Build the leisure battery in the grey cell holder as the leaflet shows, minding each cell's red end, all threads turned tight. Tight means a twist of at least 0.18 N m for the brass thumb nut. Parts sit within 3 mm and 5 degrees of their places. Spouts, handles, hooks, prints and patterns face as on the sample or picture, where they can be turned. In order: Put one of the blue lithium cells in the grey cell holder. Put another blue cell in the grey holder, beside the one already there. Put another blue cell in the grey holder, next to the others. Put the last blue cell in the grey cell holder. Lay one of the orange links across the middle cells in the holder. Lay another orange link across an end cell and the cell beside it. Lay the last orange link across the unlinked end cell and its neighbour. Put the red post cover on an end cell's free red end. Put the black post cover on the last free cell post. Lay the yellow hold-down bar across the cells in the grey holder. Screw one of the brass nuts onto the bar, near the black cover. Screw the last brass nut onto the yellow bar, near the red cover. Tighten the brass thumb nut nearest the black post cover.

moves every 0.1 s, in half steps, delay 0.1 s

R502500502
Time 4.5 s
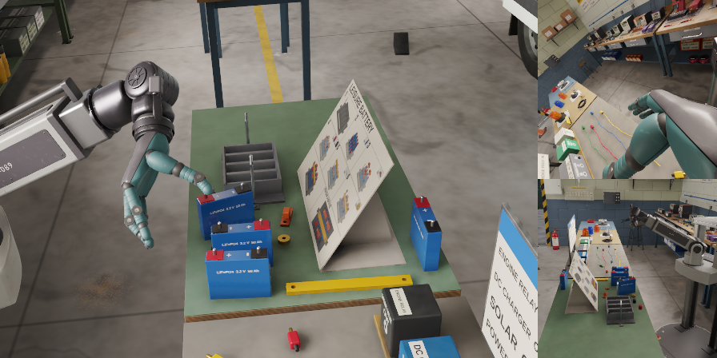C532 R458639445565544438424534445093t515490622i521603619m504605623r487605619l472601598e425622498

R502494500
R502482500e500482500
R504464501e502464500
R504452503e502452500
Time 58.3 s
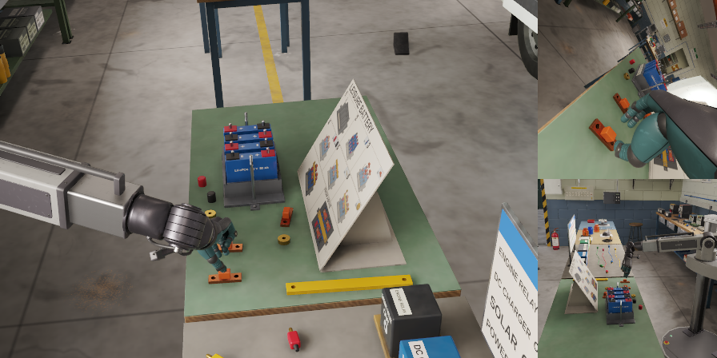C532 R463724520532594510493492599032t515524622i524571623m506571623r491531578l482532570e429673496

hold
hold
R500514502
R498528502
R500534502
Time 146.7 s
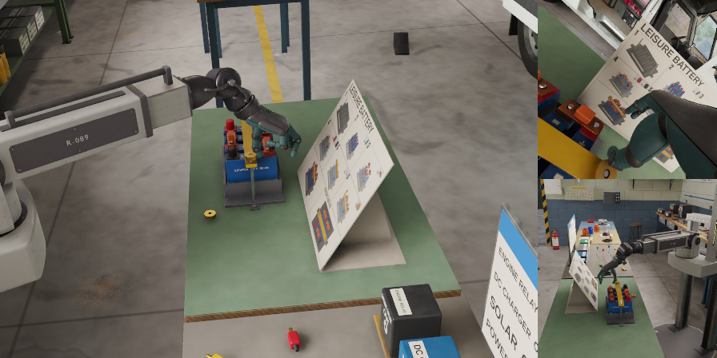C532 R494703595500600500600500508064t517513622i523592622m506593623r492531578l481533570e445653576

R473502494t497489499
R475500506t501491499
R481500515t505497500
R489500520t506501501
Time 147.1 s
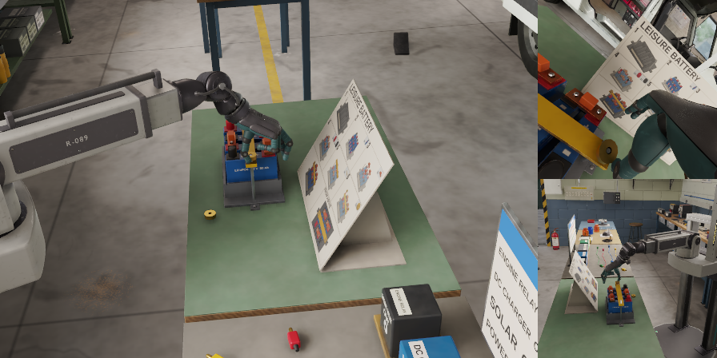C532 R488703594500600500600500508077t508500621i523592622m506593623r492531578l481533570e439653575

R498500522t507503501
R506502525t507504501
R517502523
R526502516t504506500
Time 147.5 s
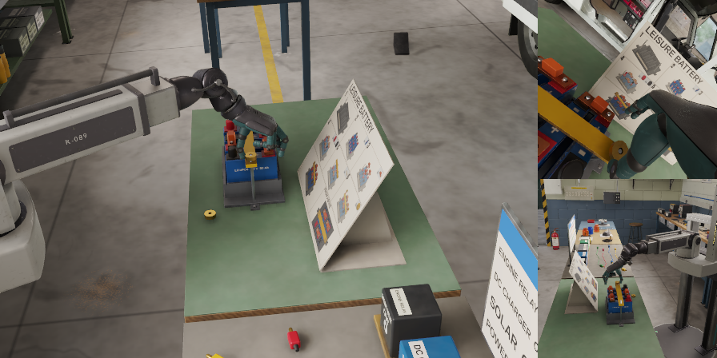C532 R486703598500600500600500509078t514499622i523592622m506593623r492531578l481533570e439653578

R532500505t501505500
R532500493t499505500
R527500482t497504500
R518502475t494503500
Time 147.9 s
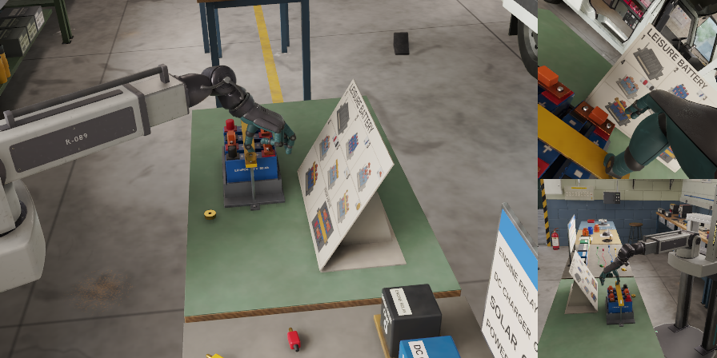C532 R492703599500600500600500508074t522504622i523592622m506593623r492531578l481533570e445653579

R507502471t492501500
R495502469t490497500
R482502473t489493500
R475502482t491489499
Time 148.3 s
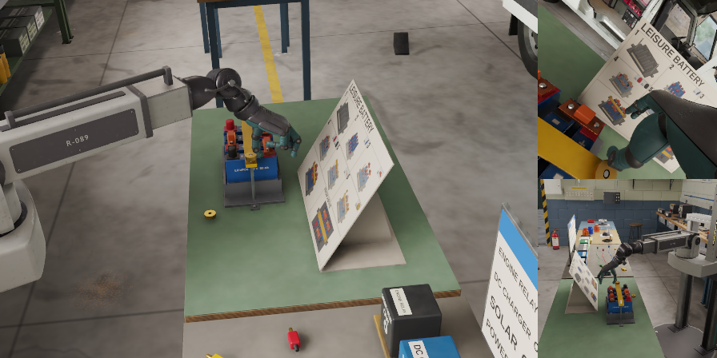C532 R493703594500600500600500508064t516513622i523592622m506593623r492531578l481533570e444653575

R472502496t496487499
R475502506t500489499
R479502515t502492500
R487500520t504495500
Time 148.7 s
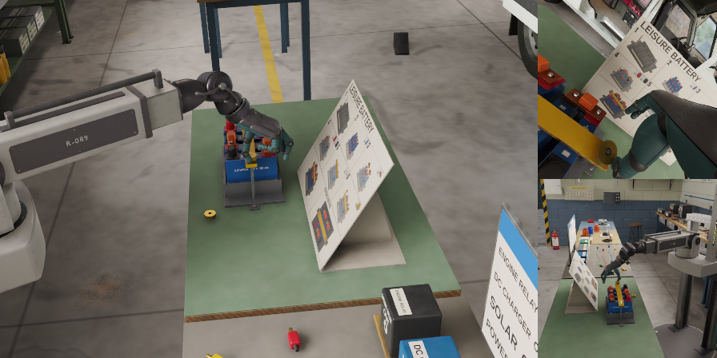C532 R488703593500600500600500509077t508501621i523592622m506593623r492531578l481533570e439653575

R496500524t506498500
R506500525t505503501
R517502521t504505501
R524502514t503506501
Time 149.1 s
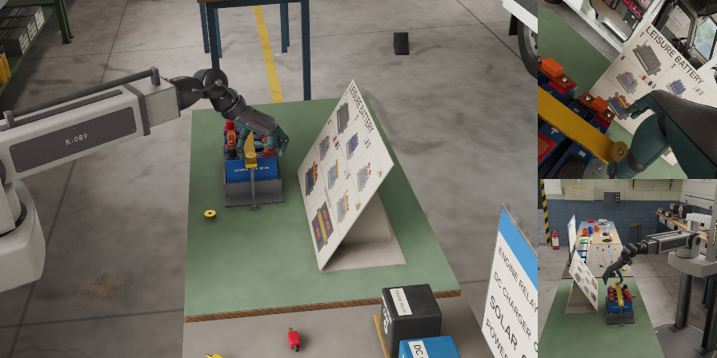C532 R487703599500600499600500509080t514497622i523592622m506593623r492531578l481533570e440653579

R530502505t501507500
R532502493
R527500482t497506500
R518500475t495504500
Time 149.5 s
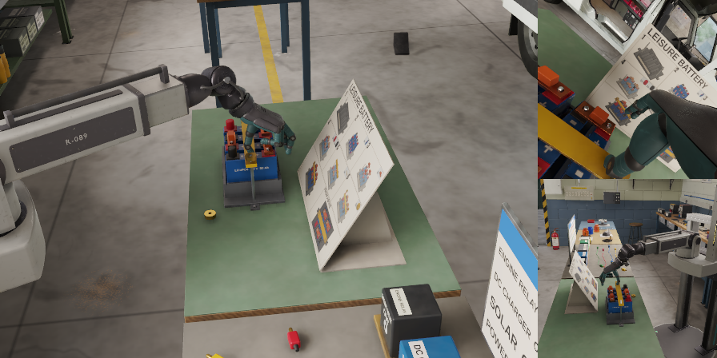C532 R492703599500600500600500508075t521502622i523592622m506593623r492531578l481533570e445653579

R507500469t491503500
R495502467t490499499
R484502473t489494499
R477504482t492489499
